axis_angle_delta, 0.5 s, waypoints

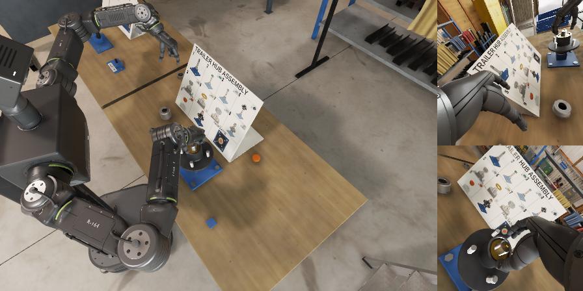R 473 -70 176, -1 1 -100, 79 61 0, 55, tips 13 6 105, 20 73 105, 6 73 105, -8 34 55, -18 33 50. L 474 346 213, -18 -28 -94, -85 53 0, 49, tips 12 4 104, 13 -79 105, 6 -37 63, -8 -34 56, -18 -33 50. Base. Camera 444 -573 936, 13 52 -84, 96 -29 -3

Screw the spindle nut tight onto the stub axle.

right position: 1.8 -9.3 2.2; rotation: 0.77 0.60 -0.20 8.1; gripper: 5.5; thumb: 0.0 0.0 0.0; index: 0.0 0.0 0.0; middle: 0.0 0.0 0.0; ring: 0.0 0.0 0.0; little: 0.0 0.0 -0.1
left position: 2.3 6.8 -6.4; rotation: 0.31 0.00 0.95 31.8; gripper: 3.8; thumb: 0.0 -0.4 0.1; index: 0.0 1.0 0.0; middle: 0.0 0.1 0.1; ring: 0.0 0.0 -0.1; little: 0.0 0.0 -0.1
base: 0.0 0.0 0.0
